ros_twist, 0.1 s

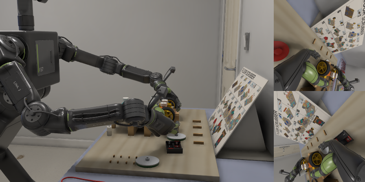R 623 -140 941, -1 100 2, 70 2 -71, 86, tips 15 -4 124, 24 96 126, 6 98 126, -10 41 62, -22 40 56. L 619 138 940, 0 -100 3, -70 2 71, 85, tips 15 4 124, 23 -96 125, 6 -97 125, -10 -41 62, -21 -39 57. Base. Camera 699 -1193 1221, -17 97 -18, 99 17 -1

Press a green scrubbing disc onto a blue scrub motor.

right_twist: {linear: {x: -0.004, y: -0.007, z: 0.008}, angular: {x: 0.00, y: 0.00, z: 0.00}}
right_gripper: {position: 0.083}
right_thumb: {thumb_x: 0.000, thumb_y: 0.000, thumb_z: 0.000}
right_index: {index_x: 0.000, index_y: 0.000, index_z: 0.000}
right_middle: {middle_x: 0.000, middle_y: 0.000, middle_z: 0.000}
right_ring: {ring_x: 0.000, ring_y: 0.000, ring_z: 0.000}
right_little: {little_x: -0.003, little_y: 0.001, little_z: 0.015}
left_twist: {linear: {x: -0.002, y: 0.008, z: 0.012}, angular: {x: 0.00, y: 0.00, z: 0.00}}
left_gripper: {position: 0.083}
left_thumb: {thumb_x: 0.000, thumb_y: 0.000, thumb_z: 0.000}
left_index: {index_x: 0.000, index_y: 0.000, index_z: 0.000}
left_middle: {middle_x: 0.000, middle_y: 0.000, middle_z: 0.000}
left_ring: {ring_x: 0.000, ring_y: 0.000, ring_z: 0.000}
left_little: {little_x: -0.005, little_y: -0.001, little_z: 0.014}
cmd_vel: {linear: {x: 0.000, y: 0.000}, angular: {z: 0.00}}
